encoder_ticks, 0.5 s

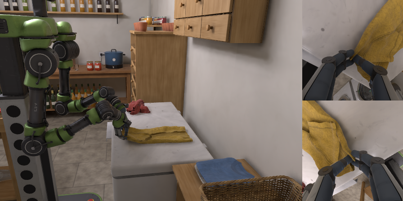R joints -8 -18 136 32 -71 143, 410 -97 901, 21 17 -96, -64 -72 -27, 0, tips 0 -8 146, 12 5 147, -12 3 147. L joints -25 -15 133 18 -65 158, 410 22 901, 21 -17 -96, 65 -71 27, 0, tips 0 8 146, 12 -5 148, -12 -3 146. Torso joints 597. Base. Camera 392 -1189 1484, 14 94 -32, 99 -15 1
1953,1841,3594,2413,1236,3670,0,0,-8,146,12,5,147,-12,3,147,1764,1879,3563,2258,1305,3843,0,0,8,146,12,-5,148,-12,-3,146,597,0,0,2048

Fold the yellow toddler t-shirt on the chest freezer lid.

1953,1845,3603,2411,1231,3673,0,0,21,127,12,-18,134,-12,-20,134,1765,1884,3572,2257,1299,3843,0,0,-21,127,12,21,134,-12,17,134,597,0,0,2048
